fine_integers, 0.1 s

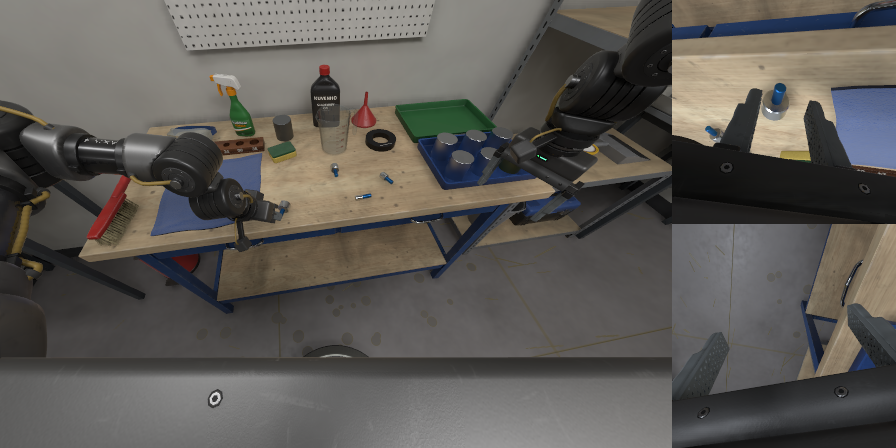R 439 -360 1117, 0 0 -100, 82 57 0, 110. L 506 184 965, 48 -17 -86, 23 97 -7, 40. Base. Head 0 54. Camera 123 0 1461, 58 0 -81, 0 -100 0
43942,-36035,111739,14558,27807,-22,11000,50615,18427,96495,2792,25995,-1691,4034,0,0,0,-7,9508

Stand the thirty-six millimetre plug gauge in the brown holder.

43948,-36013,111781,14557,27806,-16,11000,51319,18139,97206,3268,25558,-1142,4034,-14,2,-2,16,9508
